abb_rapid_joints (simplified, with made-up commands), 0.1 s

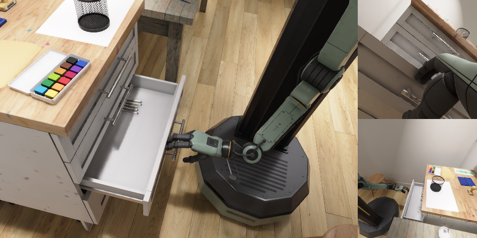R joints 30 -11 62 -108 -56 132, 305 -345 507, 8 -69 -72, 8 -71 70, 79, tips 20 7 149, 30 105 150, 8 105 150, -13 48 79. Torso joints 521. Camera 818 -251 1354, -61 -13 -78, -33 94 10
MoveAbsJ [29.8,-10.5,61.5,-107.5,-56.4,131.6], v10, fine, tool0;
g_MoveTo 79.1;
Set_thumb [19.9,6.6,148.7];
Set_index [30.2,105.0,149.6];
Set_middle [8.1,104.5,150.1];
Set_ring [-13.2,48.1,79.4];
Set_torso [521.1];

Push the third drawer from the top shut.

MoveAbsJ [39.1,-7.9,60.3,-114.5,-47.9,133.1], v400, fine, tool0;
g_MoveTo 79.9;
Set_thumb [19.9,6.2,148.8];
Set_index [30.5,107.5,149.6];
Set_middle [8.1,104.8,149.3];
Set_ring [-13.2,48.1,79.5];
